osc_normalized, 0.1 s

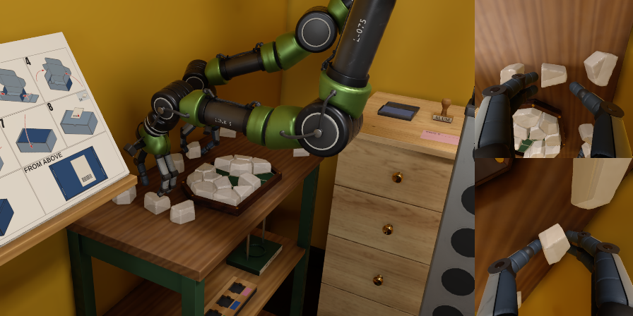R 656 -101 25, 37 3 -93, 73 61 31, 34, tips 0 -26 145, 12 25 147, -12 25 147. L 565 209 66, 0 0 -100, 98 -20 0, 49, tips 0 34 146, 12 -32 147, -12 -32 147. Base. Camera -119 1072 641, 43 -80 -42, -87 -49 4

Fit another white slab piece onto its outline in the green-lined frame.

[0.000, 0.000, 0.057, 0.000, 0.000, 0.000, 0.70, 0.000, 0.000, 0.000, 0.000, 0.000, 0.000, 0.000, 0.000, 0.000, 0.000, 0.000, 0.000, 0.000, 0.000, 0.000, 0.23, 0.000, 0.000, 0.000, 0.000, 0.000, 0.000, 0.000, 0.000, 0.000, 0.000, 0.000, 0.000]
